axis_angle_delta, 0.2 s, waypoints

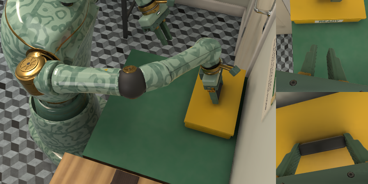R 699 -27 66, 35 -3 -94, -7 -100 1, 79. L 482 50 202, 53 -17 -83, -33 -94 -1, 20. Camera 602 -764 1041, -15 55 -82, 97 26 0

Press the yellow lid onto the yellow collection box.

right position: -0.1 0.0 -1.2; rotation: 0.10 0.85 0.52 0.9; gripper: 6.9
left position: 0.1 0.0 -0.1; rotation: -0.64 0.59 0.49 0.3
